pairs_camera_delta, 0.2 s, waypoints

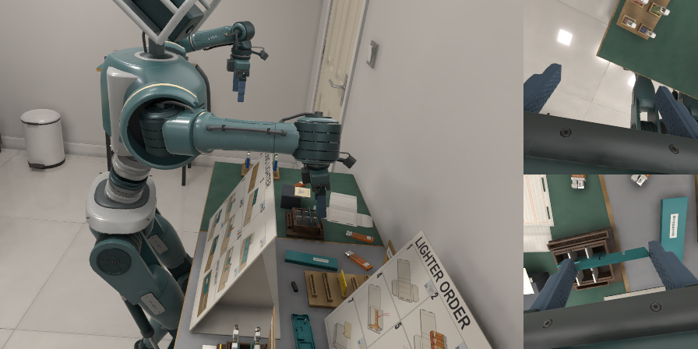R 163 83 1163, 12 88 46, -1 46 -89, 85. L -83 -286 1466, -11 88 46, 20 47 -86, 110. Base. Camera 708, 11 -88 -46

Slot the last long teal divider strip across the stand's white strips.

R: position x=-23 y=-16 z=+36 rotation rx=+0.2 ry=-0.1 rz=+0.1 grip=-5 | L: position x=+0 y=+0 z=+0 rotation rx=-0.1 ry=+0.0 rz=+0.0
